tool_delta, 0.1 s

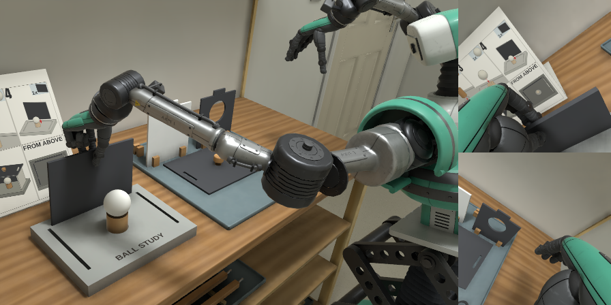R 246 297 1127, 0 100 0, -68 0 74, 96, tips 15 -12 123, 21 106 124, 4 106 125, -13 107 122, -28 104 102. L -234 461 782, -4 100 1, 78 4 -62, 0, tips 16 -37 124, 23 -51 125, 6 -52 124, -9 -41 57, -21 -40 52. Base. Camera 1395, 6 47 88, 99 -12 0

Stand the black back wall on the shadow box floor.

R500500500 L497500504500501500501t505470486i496516492m499513493r500500500l500500500 B500500500
